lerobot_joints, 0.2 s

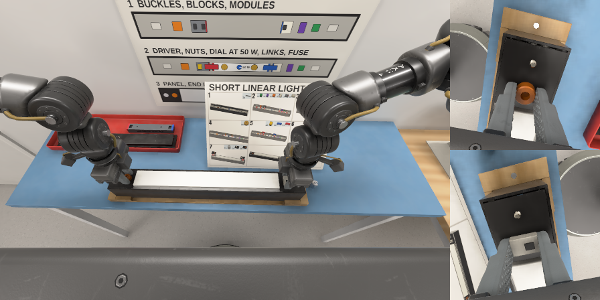R joints 95 26 -115 134 -70 -12 106, 365 -188 951, 0 0 -100, -100 2 0, 29. L joints 97 46 -119 133 -69 -12 81, 376 299 951, 0 0 -100, 100 -3 0, 20. Torso joints 817. Base. Head 0 57. Camera 120 0 1499, 54 0 -84, 0 -100 0
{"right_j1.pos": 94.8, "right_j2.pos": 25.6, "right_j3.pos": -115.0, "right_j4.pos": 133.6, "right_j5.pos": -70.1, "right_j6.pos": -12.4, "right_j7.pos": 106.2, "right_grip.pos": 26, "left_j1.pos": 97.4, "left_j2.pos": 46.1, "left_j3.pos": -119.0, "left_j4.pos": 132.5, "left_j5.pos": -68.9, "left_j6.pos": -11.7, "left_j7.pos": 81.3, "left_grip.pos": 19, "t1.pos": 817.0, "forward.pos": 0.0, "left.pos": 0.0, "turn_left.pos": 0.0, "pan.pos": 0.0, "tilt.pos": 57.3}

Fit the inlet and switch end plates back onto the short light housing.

{"right_j1.pos": 94.2, "right_j2.pos": 25.6, "right_j3.pos": -115.2, "right_j4.pos": 133.3, "right_j5.pos": -70.1, "right_j6.pos": -13.0, "right_j7.pos": 105.9, "right_grip.pos": 19, "left_j1.pos": 97.0, "left_j2.pos": 46.0, "left_j3.pos": -119.0, "left_j4.pos": 132.2, "left_j5.pos": -68.7, "left_j6.pos": -12.1, "left_j7.pos": 81.0, "left_grip.pos": 11, "t1.pos": 817.1, "forward.pos": 0.2, "left.pos": 0.0, "turn_left.pos": 0.0, "pan.pos": 0.0, "tilt.pos": 57.3}
